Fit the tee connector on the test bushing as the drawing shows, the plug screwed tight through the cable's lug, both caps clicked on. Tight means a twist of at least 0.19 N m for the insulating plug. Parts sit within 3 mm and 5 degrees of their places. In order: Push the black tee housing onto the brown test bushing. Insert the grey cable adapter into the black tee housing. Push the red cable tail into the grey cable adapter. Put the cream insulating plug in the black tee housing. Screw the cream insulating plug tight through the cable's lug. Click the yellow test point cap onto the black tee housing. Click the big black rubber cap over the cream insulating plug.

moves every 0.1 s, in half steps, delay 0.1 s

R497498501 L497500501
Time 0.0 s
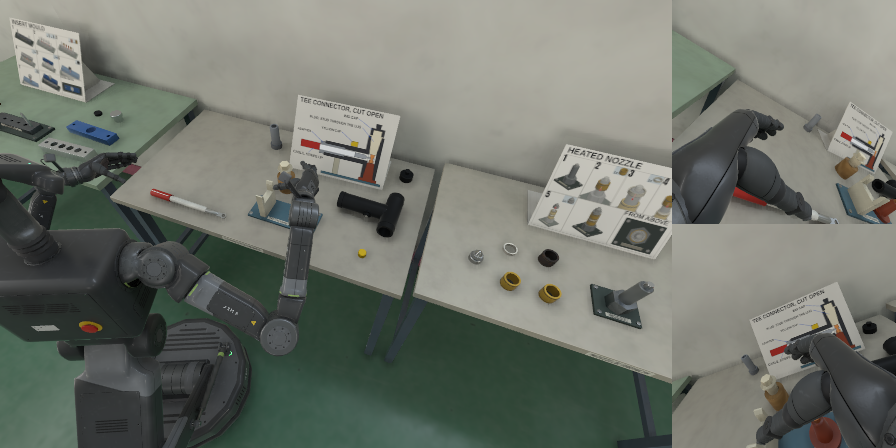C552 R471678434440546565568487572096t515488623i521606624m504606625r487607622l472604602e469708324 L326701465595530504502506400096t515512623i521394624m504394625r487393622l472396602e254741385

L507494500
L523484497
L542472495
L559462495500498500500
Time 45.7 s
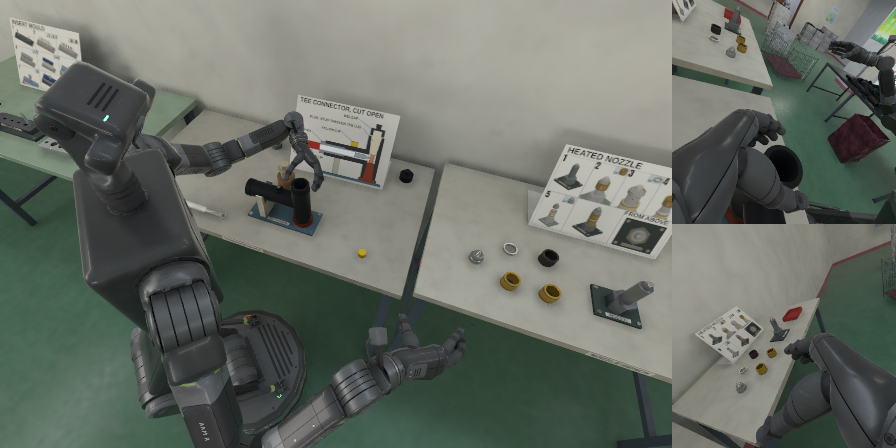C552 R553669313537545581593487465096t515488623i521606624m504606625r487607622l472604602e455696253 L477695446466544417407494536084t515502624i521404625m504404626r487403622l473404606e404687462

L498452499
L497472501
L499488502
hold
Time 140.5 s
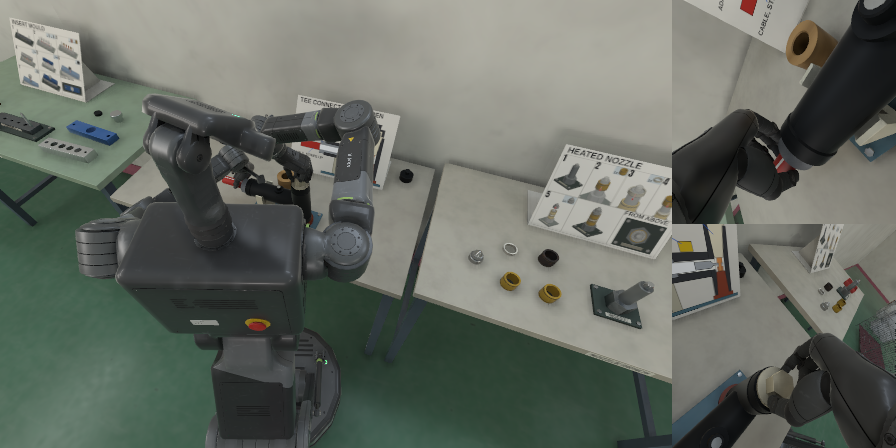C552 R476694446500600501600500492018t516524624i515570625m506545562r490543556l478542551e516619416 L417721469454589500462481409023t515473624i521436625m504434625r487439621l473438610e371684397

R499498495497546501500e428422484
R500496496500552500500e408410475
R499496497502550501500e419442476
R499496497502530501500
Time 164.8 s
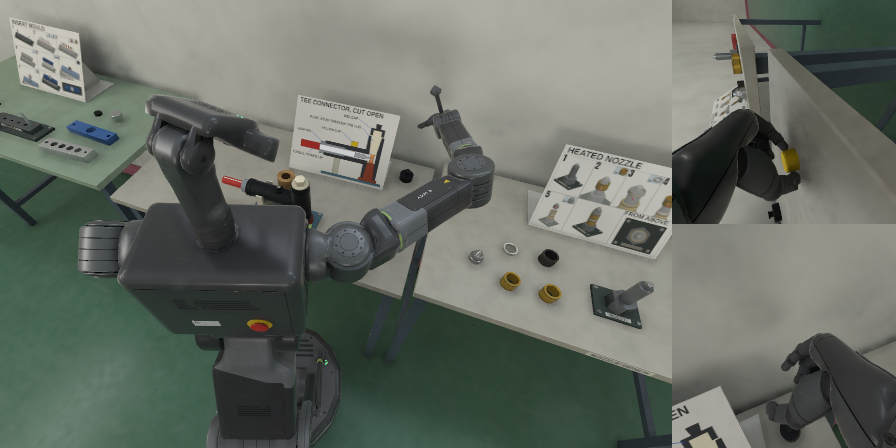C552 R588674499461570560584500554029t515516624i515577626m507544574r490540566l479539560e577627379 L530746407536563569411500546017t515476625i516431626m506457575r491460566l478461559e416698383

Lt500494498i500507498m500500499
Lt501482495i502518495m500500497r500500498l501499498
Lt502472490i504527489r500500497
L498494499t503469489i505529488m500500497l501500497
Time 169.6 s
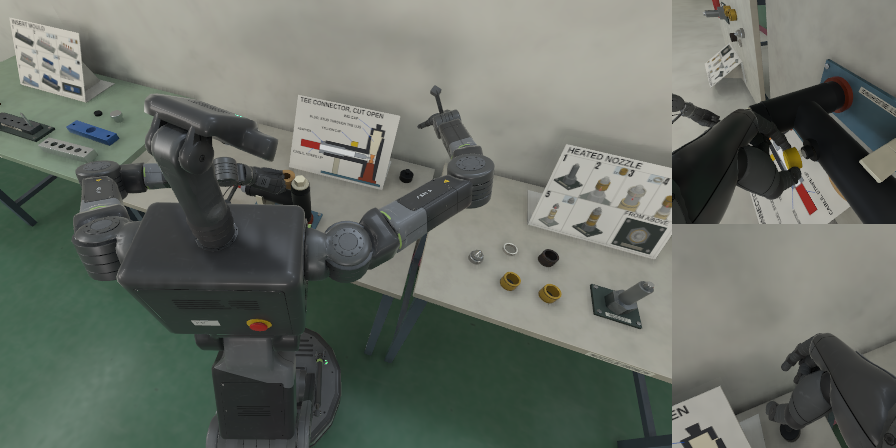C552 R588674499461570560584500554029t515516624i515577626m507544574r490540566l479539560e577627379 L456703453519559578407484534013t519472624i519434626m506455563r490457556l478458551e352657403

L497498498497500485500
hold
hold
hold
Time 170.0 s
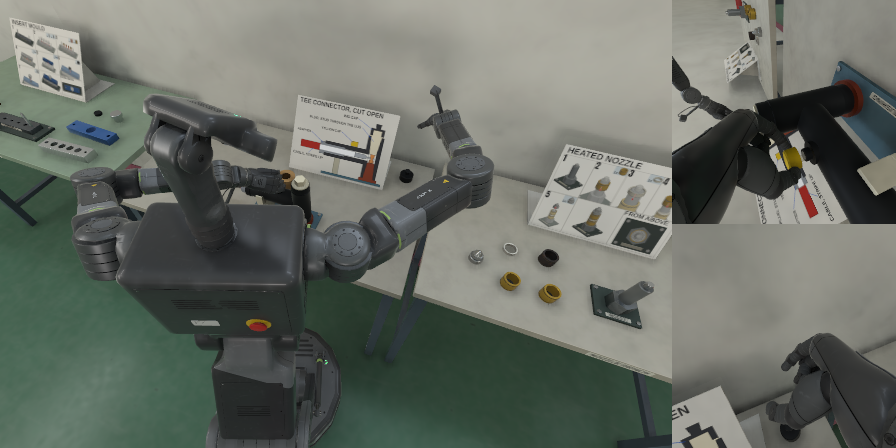C552 R588674498461570560584500554029t515516624i515577626m507544574r490540566l479539560e577627379 L456703452525559577406495535013t519472624i519434626m506455563r490457556l478458551e350659400

L497498498
hold
hold
L498498496
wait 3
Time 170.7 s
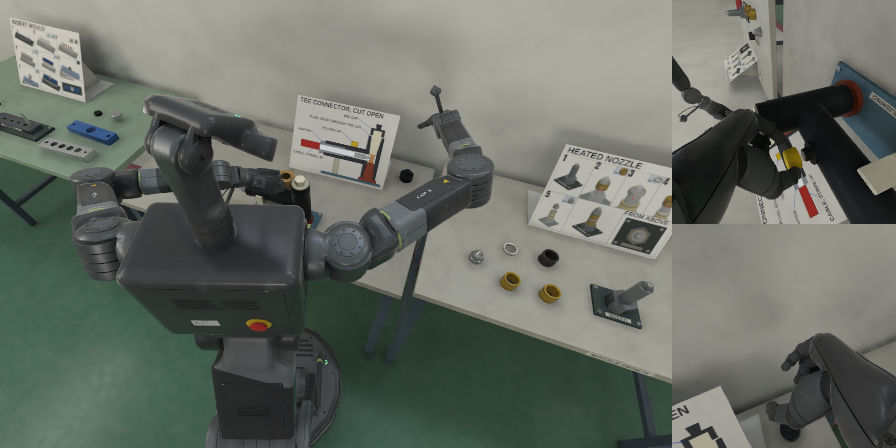C552 R588674499461570560584500554029t515516624i515577626m507544574r490540566l479539560e577627379 L456703452525559577406494535013t519472624i519434626m506455563r490457556l478458551e349659400

L498506499
L500514500499500502500
L500516500
L500514500
L499508497
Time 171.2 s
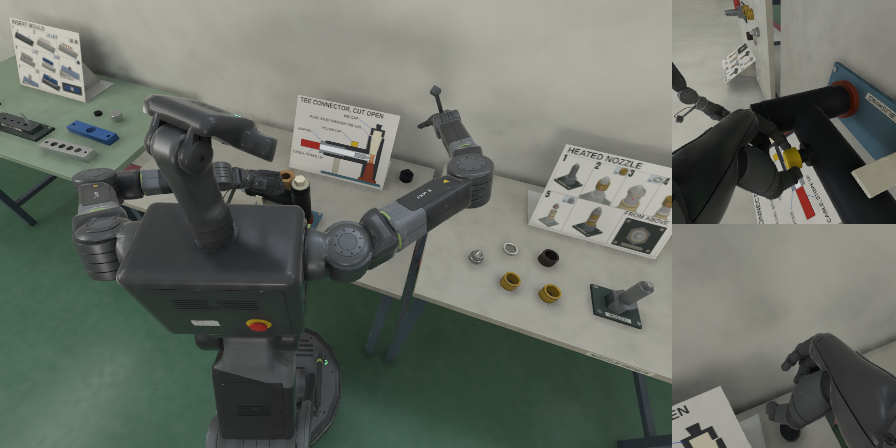C552 R588674499461570560584500554029t515516624i515577626m507544574r490540566l479539560e577627379 L456706453524559577406494535013t519472624i519434626m506455563r490457556l478458551e350660400

hold
hold
hold
hold
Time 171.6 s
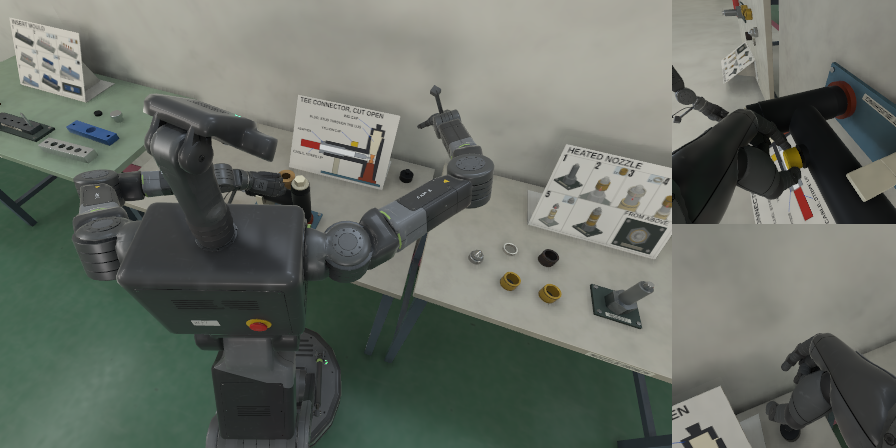C552 R588674499461570560584500554029t515516624i515577626m507544574r490540566l479539560e577627379 L456707453524559577406494535013t519472624i519434626m506455563r490457556l478458551e350661400

hold
L499496497
hold
hold
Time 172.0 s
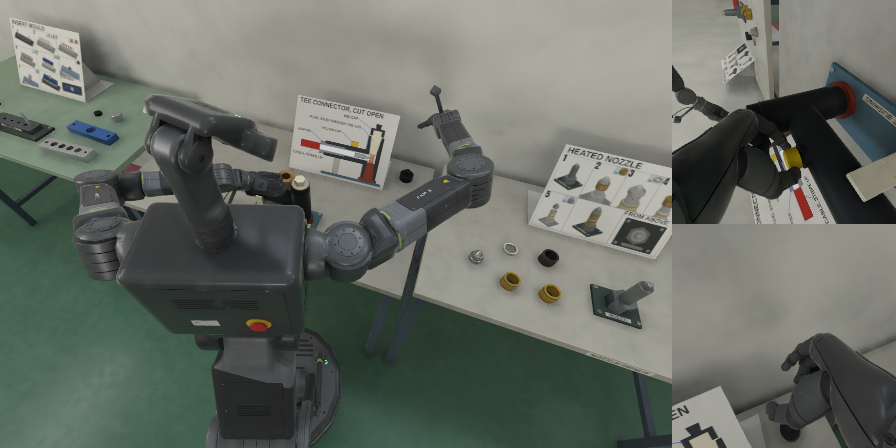C552 R588674499461570560584500554029t515516624i515577626m507544574r490540566l479539560e577627379 L456707453524559577406494535013t519472624i519434626m506455563r490457556l478458551e350661400

hold
hold
hold
L499504497
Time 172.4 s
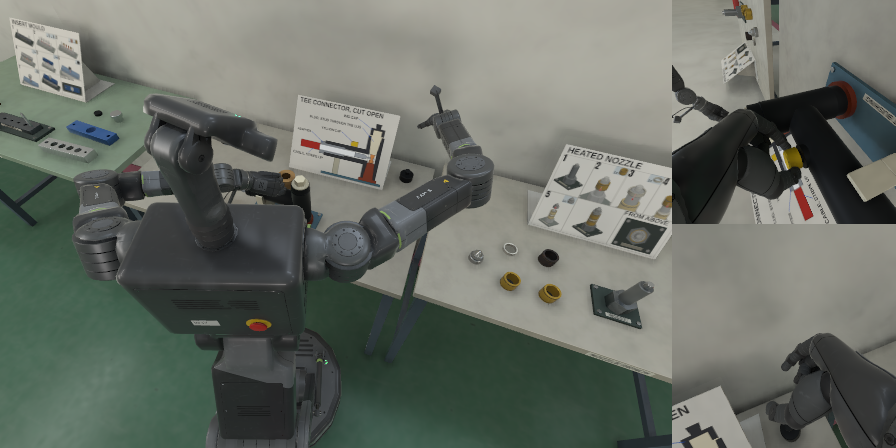C552 R588674499461570560584500554029t515516624i515577626m507544574r490540566l479539560e577627379 L456707453524559577406494535013t519472624i519434626m506455563r490457556l478458551e350661400

L499510497
L499512497
L499512497
L498516496
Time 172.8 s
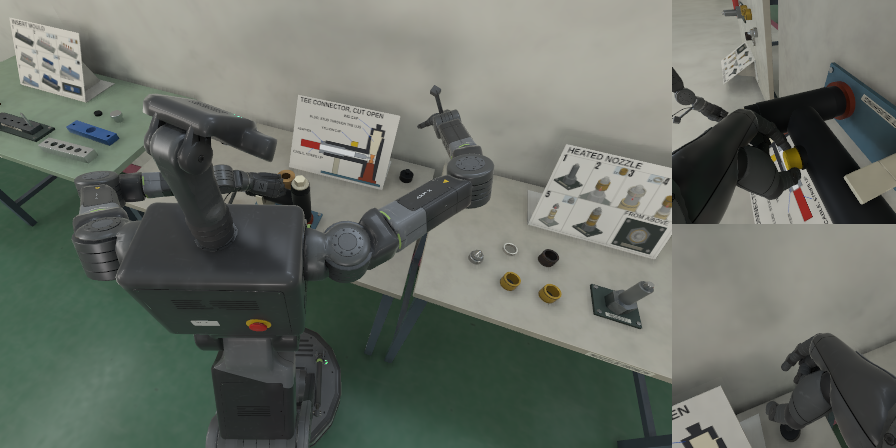C552 R588674498461570560584500554029t515516624i515577626m507544574r490540566l479539560e577627379 L456708452525559577406494535013t518473624i519435625m506455563r490457556l478458551e351662400

L498518496
Lt507469488
L497514498497500501500
hold
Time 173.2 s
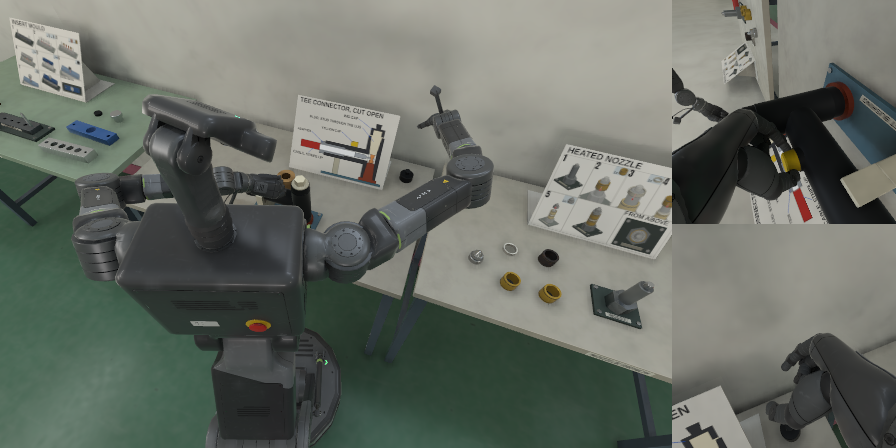C552 R588674498461570560584500554029t515516624i515577626m507544574r490540566l479539560e577627379 L456709452525558577406494535014t516474624i519436625m506455563r490457556l478458551e351663399

hold
L498506499
L497500501
L497494501
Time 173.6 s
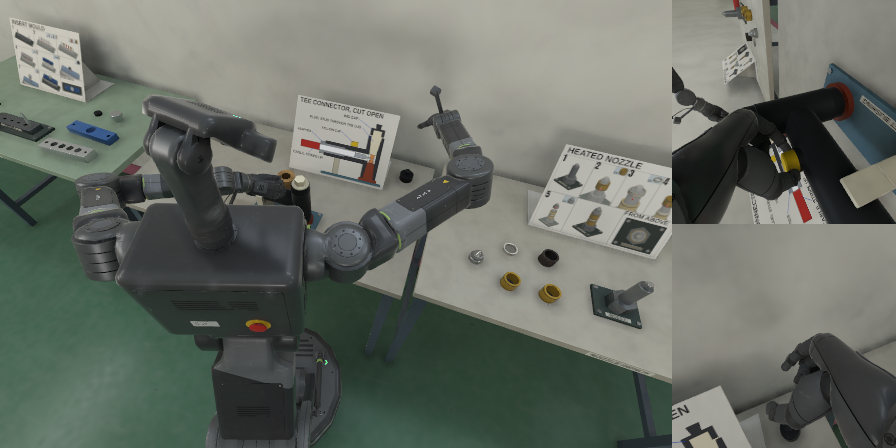C552 R588674498461570560584500554029t515516624i515577626m507544574r490540566l479539560e577627379 L457709452525559577406495535013t517474624i519436625m506455563r490457556l478458551e351662399

L497492501
L497492501
hold
L498494499
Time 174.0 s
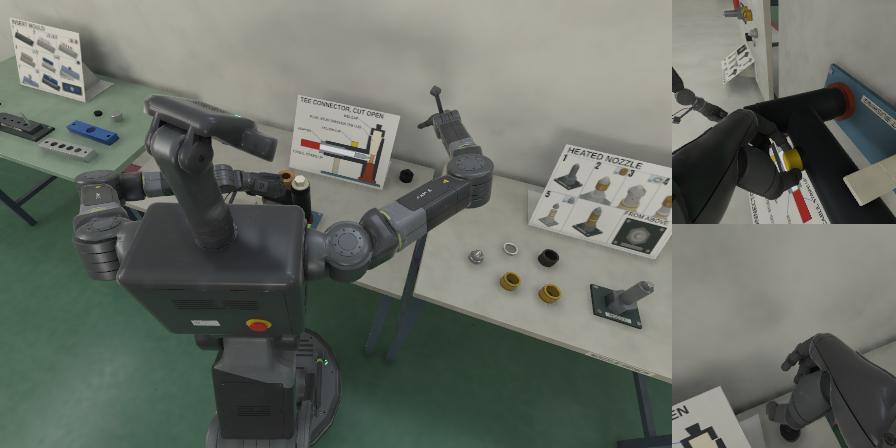C552 R588674499461570560584500554029t515516624i515577626m507544574r490540566l479539560e577627379 L457708452525560576407494535013t519474624i520436625m506455563r490457556l478458551e351661400

hold
L497498498
hold
L497498498500500500500
hold
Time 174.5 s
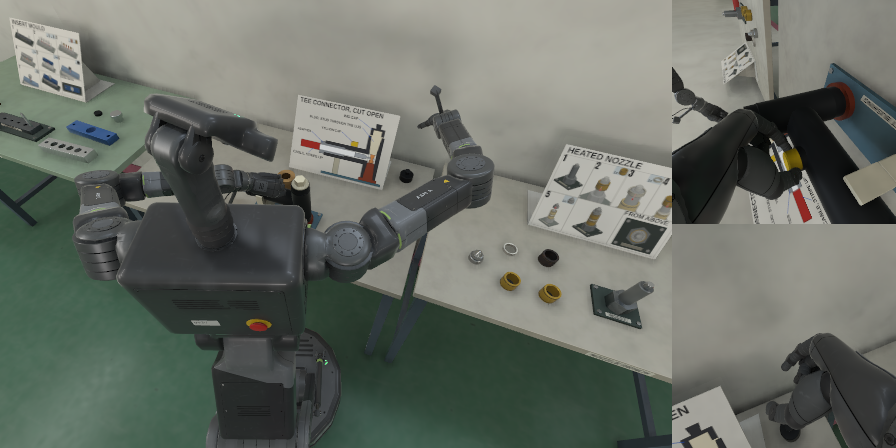C552 R588674499461570560584500554029t515516624i515577626m507544574r490540566l479539560e577627379 L457708452525559576407494535013t520473624i520436625m506455563r490457556l478458551e351661400

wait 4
Lt504470489
Lt501485496i499514495
Lt500501500i500500501
Li500499500
Lt501502500i501499500
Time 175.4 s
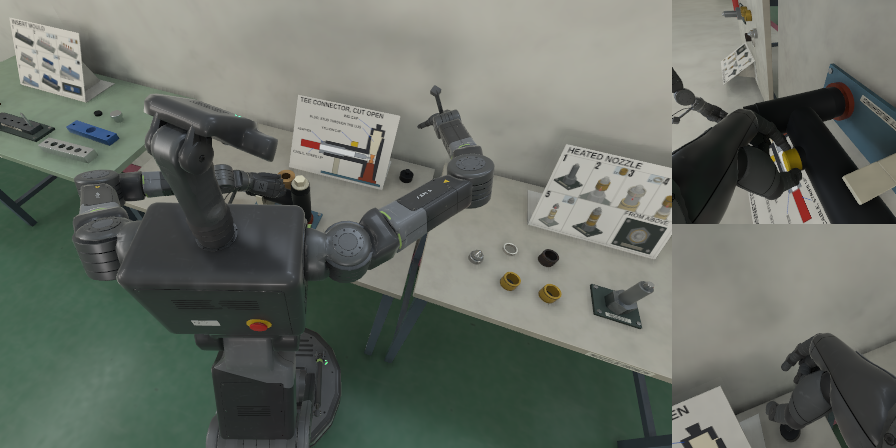C552 R588674499461570560584500554029t515516624i515577626m507544574r490540566l479539560e577627379 L456708452525560576407494535015t519475625i519434626m506455563r490457556l478458551e351661400

Lt501502500i501499499
Lt501503500i501498500
L499498497t498508500i499490500m500501505r500502503l500500502
Lt496507500i496490500m500501506r500502506l501502505
Li496493500m500500506r500501504l501503505
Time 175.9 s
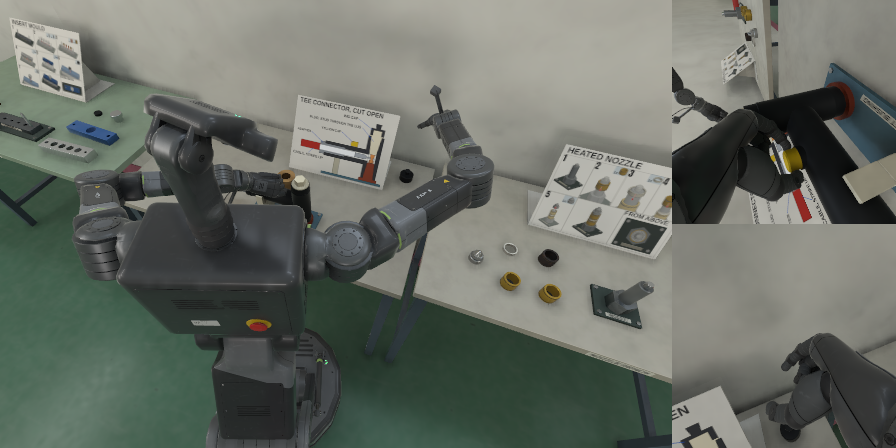C552 R588674499461570560584500554029t515516624i515577626m507544574r490540566l479539560e577627379 L456708453525560576407494535021t520479625i520430626m506455563r490458557l478458551e351661400

Lt497501500i496499500m500500506r500500503l501502505
L498484499i498501500m500501505r500500502l500500503
L498462499m500501504l500500502
L483450481499500497500r500500502l500500502
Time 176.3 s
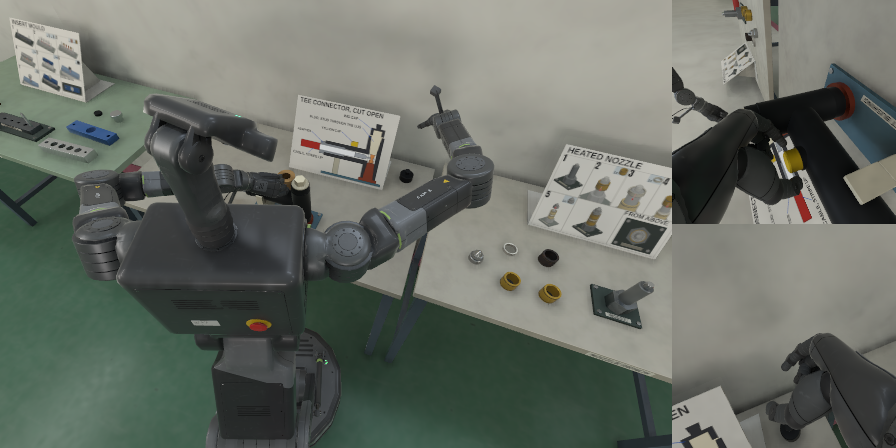C552 R588674499461570560584500554029t515516624i515577626m507544574r490540566l479539560e577627379 L456707452525560576407494535028t516483625i515423626m506456572r490459562l479460557e351660400

L461448452496502495500m500500501r500500502
L440456428494502494500
L432462419494500494500r500500502
L433468417495500497500
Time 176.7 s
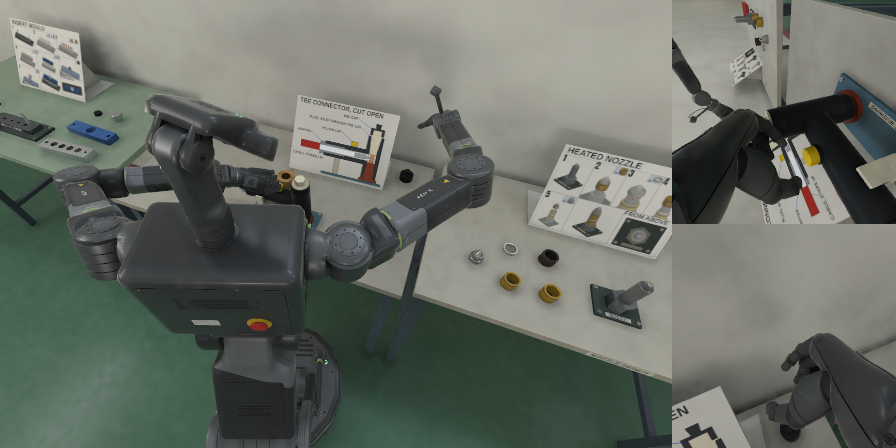C552 R588674499461570560584500554029t515516624i515577626m507544574r490540566l479539560e577627379 L450697444527561575407497536028t515483625i515424626m506456574r490459564l479460559e341654395

L437472422r500501501
L450476434497500501500
L464482451
L478490471498500499500
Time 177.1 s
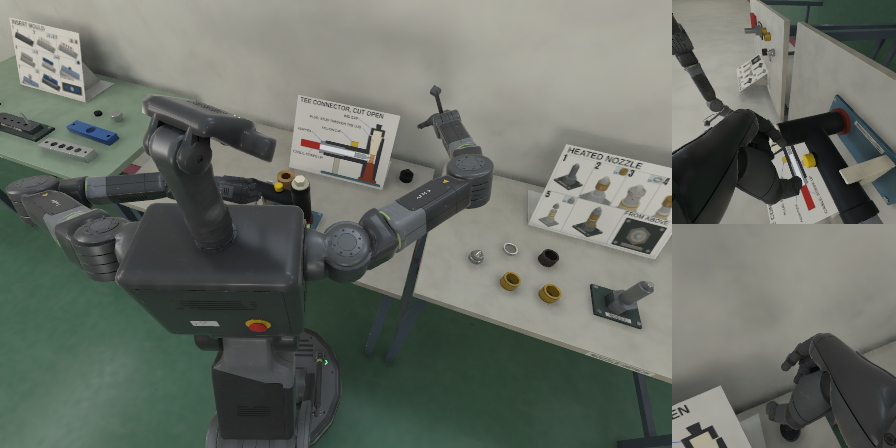C552 R588674498461570560584500554029t515516624i515577626m507544574r490540566l479539560e577627379 L437691428528562573407499536028t515483625i515424626m506456574r490460566l479460559e328649381

L489496487
hold
hold
hold
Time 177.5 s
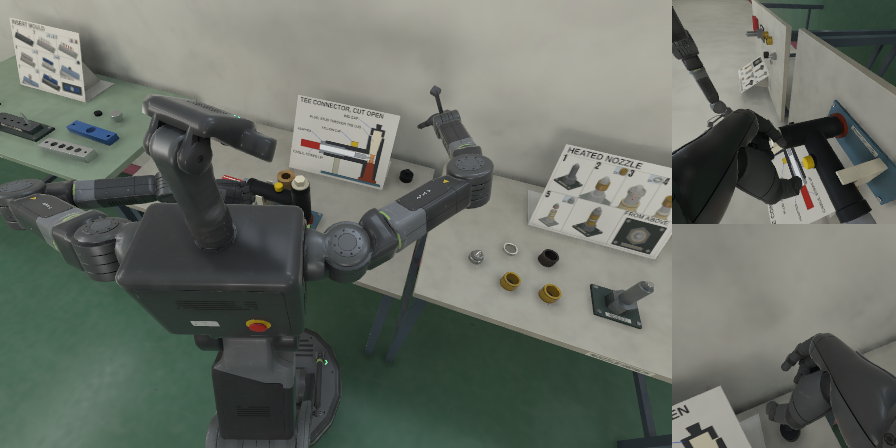C552 R588674498461570560584500554029t515516624i515577626m507544574r490540566l479539560e577627379 L434690425528563573407500536028t515483625i515424626m506456574r490460566l479460559e325648377

hold
R498500496e503512495 L499502497
R497510498e506536494 L498510496e500516500
R498524499e506558494 L497524498e499532497
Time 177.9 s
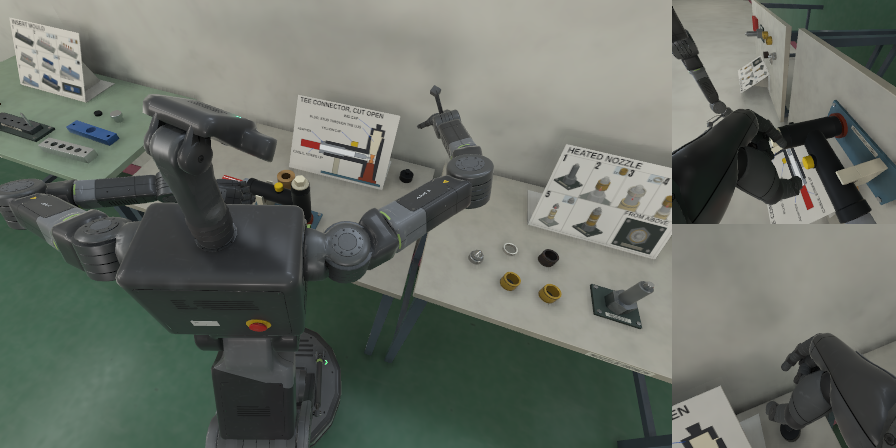C552 R587674498461570560584500554029t515516624i515577626m507544574r490540566l479539560e577628379 L434691425528563573407500536028t515483625i515424626m506456574r490460566l479460559e326648377

R499536497e506570494 L498536499e499548497
R499544497e505576496 L498546499e501556498
R498556499e504582498 L499558497e501564498
R498550499e504574498 L498550499e500558500
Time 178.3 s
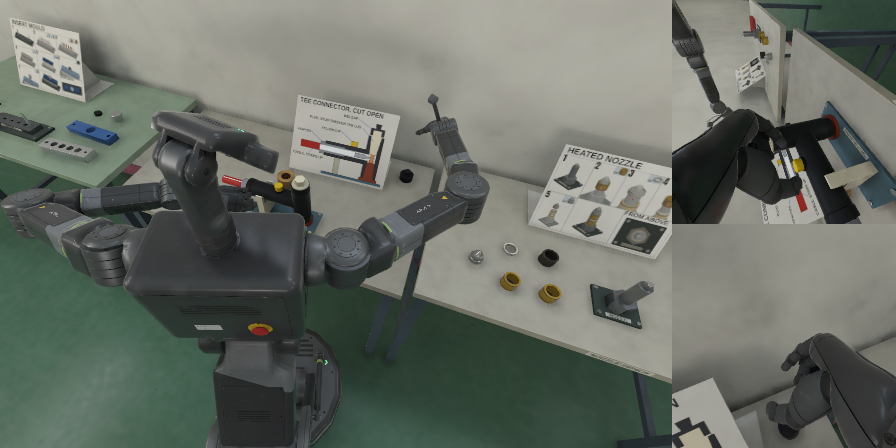C552 R587682498461570560584500554029t515516624i515577626m507544574r490540566l479539560e578642378 L434698425528563573407500536028t515483625i515424626m506456574r490460566l479460559e325657377

R498546499e504566498 L498544499500500500500e500554500
R498538499e503558499 L498540499e499550502
R497538498e503556499 L498540499e499550502
R496538500e503558499 L498540499e499550502
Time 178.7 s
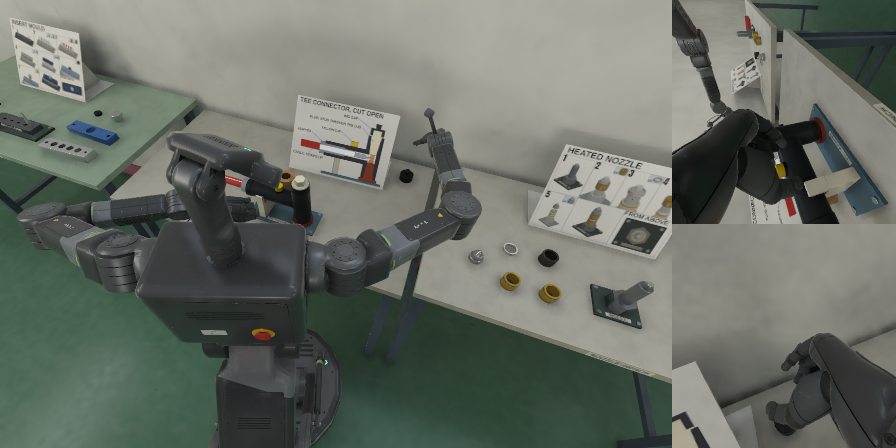C552 R588693498461570560584500554029t515516624i515577626m507544574r490540566l479539560e579656377 L434709425528563573407500536028t515483625i515424626m506456574r490460566l479460559e325669377

R497540501e502560501 L497542498e499550502
R498538499e504558500 L498540499e498550503
R498540499e504560500 L498540499e498552503
R498542499e504562500 L498542499e498554503
